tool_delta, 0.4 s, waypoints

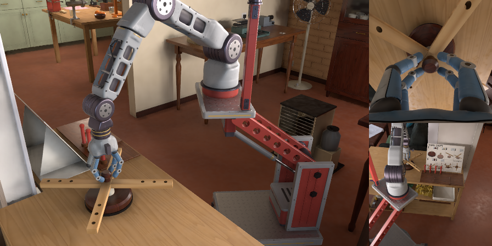R -266 691 984, 0 100 0, 83 0 56, 28, tips 19 -22 147, 18 22 146, -18 23 147, -18 -22 147. Base. Camera 1548, 0 45 89, 100 -1 0

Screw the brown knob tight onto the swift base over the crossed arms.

R499500500500500502486t500505500i500491501m500492500r500508500 B500500500
